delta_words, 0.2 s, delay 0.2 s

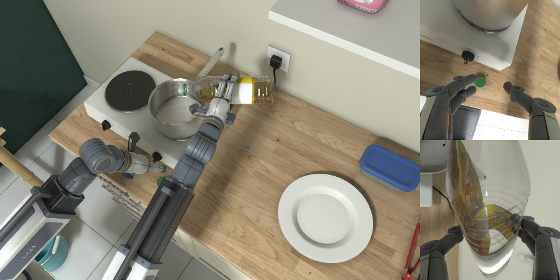R 4 827 656, 35 21 91, 5 -98 21, 74, tips 0 -46 145, 12 43 146, -12 46 147. L -232 945 471, 36 89 29, 91 -27 -32, 46, tips 0 32 145, 12 -31 146, -12 -32 147. Camera 1067, -6 86 51, 100 7 0

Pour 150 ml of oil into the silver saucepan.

R left 1 up 4 away 1 tipright 4 close 15t500535492i500471494m500470495 L right 0 open 1t500500500i500500500m500500500
